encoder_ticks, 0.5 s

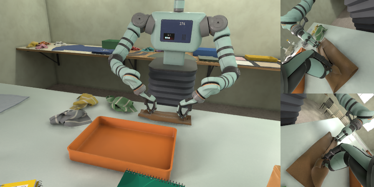R joints 35 28 -40 83 93 -78 -34, 433 -72 33, 0 1 -100, -1 100 1, 0, tips 14 39 102, 19 47 105, 4 44 104. L joints 28 23 -27 84 91 -91 -35, 432 104 31, 0 0 -100, 0 100 0, 0, tips 12 -38 102, 17 -47 105, 2 -45 104. Torso joints 298. Base. Camera 1283 77 470, -90 -22 -37, -25 97 3
2443,2364,1588,2994,3109,1159,1658,0,14,39,102,19,47,105,4,44,104,2366,2315,1739,3007,3080,1017,1646,0,12,-38,102,17,-47,105,2,-45,104,298,0,0,2048

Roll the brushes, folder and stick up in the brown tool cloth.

2451,2380,1587,3030,3119,1144,1696,0,17,64,87,16,26,94,4,36,100,2373,2331,1737,3042,3098,999,1684,0,17,-62,88,16,-26,95,4,-37,100,298,0,0,2048
